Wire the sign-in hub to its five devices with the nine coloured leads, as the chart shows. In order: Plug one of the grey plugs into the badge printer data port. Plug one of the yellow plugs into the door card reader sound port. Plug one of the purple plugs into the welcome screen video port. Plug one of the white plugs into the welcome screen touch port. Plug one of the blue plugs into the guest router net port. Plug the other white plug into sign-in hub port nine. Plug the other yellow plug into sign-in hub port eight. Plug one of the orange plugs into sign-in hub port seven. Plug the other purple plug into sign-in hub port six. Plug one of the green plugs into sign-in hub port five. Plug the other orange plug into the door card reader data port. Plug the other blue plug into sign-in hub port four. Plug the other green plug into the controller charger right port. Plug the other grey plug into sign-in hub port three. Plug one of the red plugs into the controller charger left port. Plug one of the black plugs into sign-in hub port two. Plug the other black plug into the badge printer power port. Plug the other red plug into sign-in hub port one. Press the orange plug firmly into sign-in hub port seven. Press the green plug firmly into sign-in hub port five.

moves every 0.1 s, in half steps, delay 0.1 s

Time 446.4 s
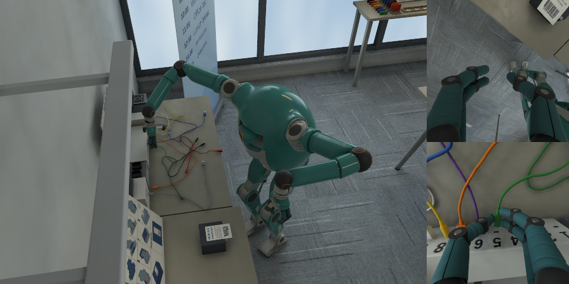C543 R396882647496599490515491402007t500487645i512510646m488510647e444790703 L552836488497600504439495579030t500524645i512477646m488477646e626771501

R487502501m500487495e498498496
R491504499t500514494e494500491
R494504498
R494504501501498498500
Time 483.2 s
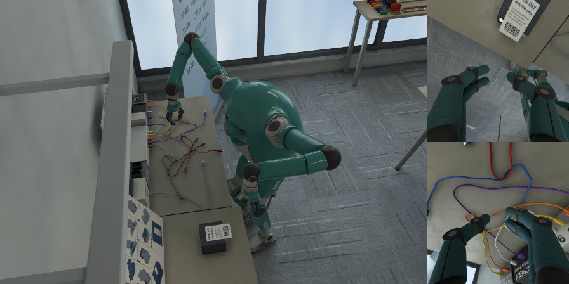C543 R429870689498600503420500440026t500478646i512521647m488521647e463767738 L521836499497600505448495585030t500524645i512477646m488477646e596771504

B495506429
B495507427
B495507428
B496506432
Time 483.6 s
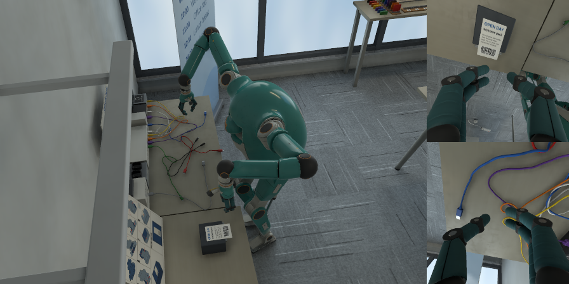C543 R447870710498600503409500458026t500478646i512521647m488521647e491767751 L496836505498600505467495594030t500524645i512477646m488477646e571771494

B496505440
B496504449
R500500500 B497504460
R500498500500502500500 B498503473
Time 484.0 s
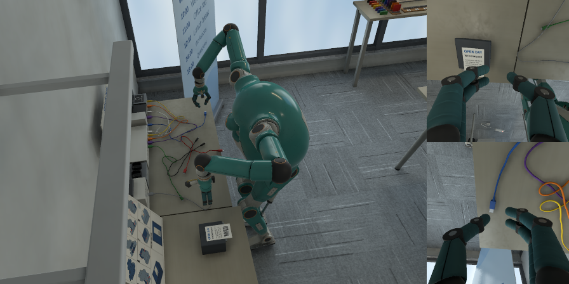C543 R466870726499600504403500476026t500478646i512521647m488521647e517767758 L476836515499600505486495599030t500524645i512477646m488477646e548771491

B499501487
hold
hold
hold
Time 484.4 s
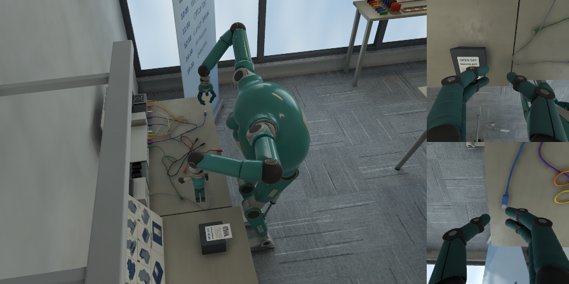C543 R472870730499600504402500482026t500478646i512521647m488521647e524767759 L471836519500600505491495599030t500524645i512477646m488477646e542771490

R501500498
hold
hold
R487518494499510502500
